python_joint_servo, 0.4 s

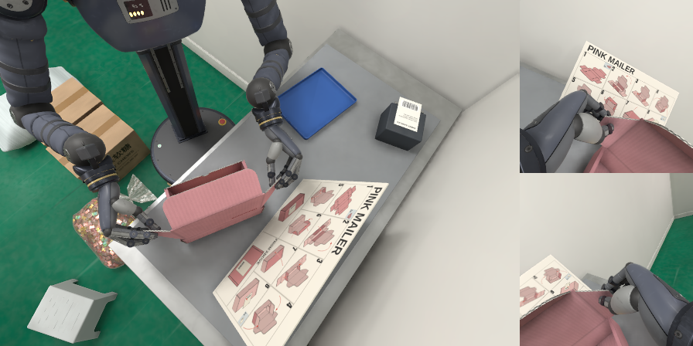R joints 5 30 -16 124 2 -54 105, 566 -191 1037, 65 63 -43, 70 -71 0, 0, tips 15 40 125, 22 52 126, 4 55 125, -13 58 121, -28 49 109. L joints 14 23 -30 120 -11 -60 112, 581 109 1034, 65 -63 -42, -70 -71 -1, 0, tips 15 -39 124, 21 -51 125, 4 -55 125, -12 -60 121, -28 -49 109. Torso joints 767. Camera 716 -47 1617, -28 21 -94, 44 90 7
right.servo_j([0.095, 0.530, -0.277, 2.170, 0.030, -0.936, 1.835])
right.gripper.move(0.000)
right.move_thumb(0.015, 0.040, 0.125)
right.move_index(0.022, 0.052, 0.126)
right.move_middle(0.004, 0.055, 0.125)
right.move_ring(-0.013, 0.058, 0.121)
right.move_little(-0.028, 0.049, 0.109)
left.servo_j([0.243, 0.395, -0.520, 2.096, -0.194, -1.043, 1.959])
left.gripper.move(0.000)
left.move_thumb(0.015, -0.039, 0.124)
left.move_index(0.021, -0.051, 0.125)
left.move_middle(0.004, -0.055, 0.125)
left.move_ring(-0.012, -0.060, 0.121)
left.move_little(-0.028, -0.049, 0.109)
torso.move(0.767)

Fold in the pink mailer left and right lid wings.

right.servo_j([0.076, 0.230, -0.370, 2.198, -0.485, -1.196, 1.964])
right.move_thumb(0.018, 0.058, 0.118)
right.move_index(0.020, 0.041, 0.122)
right.move_middle(0.004, 0.051, 0.123)
right.move_ring(-0.013, 0.055, 0.120)
left.servo_j([0.217, 0.189, -0.603, 2.082, -0.578, -1.272, 2.081])
left.move_thumb(0.017, -0.053, 0.118)
left.move_index(0.020, -0.042, 0.121)
left.move_middle(0.004, -0.050, 0.123)
left.move_ring(-0.012, -0.059, 0.120)
left.move_little(-0.028, -0.050, 0.109)
